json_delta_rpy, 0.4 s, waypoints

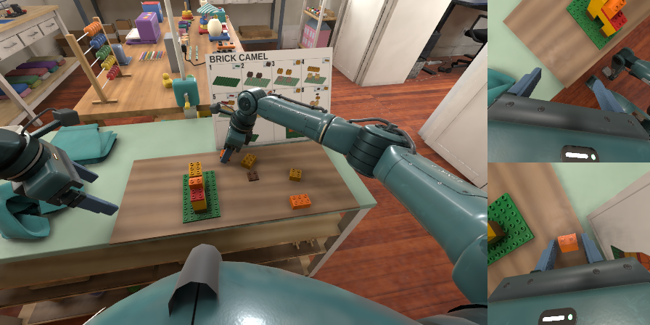R 593 -37 746, 10 38 -92, 96 -28 -1, 47. L 395 232 870, 20 -28 -94, -82 -57 0, 100. Base. Camera 109 -14 1206, 68 -12 -72, -17 -99 0

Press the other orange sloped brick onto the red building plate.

{"right": {"position": {"x": 0.0, "y": -0.1, "z": 0.3}, "rotation": {"roll": -0.7, "pitch": 0.0, "yaw": -0.3}, "grip": 0.03}, "left": {"position": {"x": -0.1, "y": 0.3, "z": -0.1}, "rotation": {"roll": 0.0, "pitch": 0.1, "yaw": 0.4}}, "base": {"forward": 0.7, "left": 0.6, "turn_left": 0.0}}
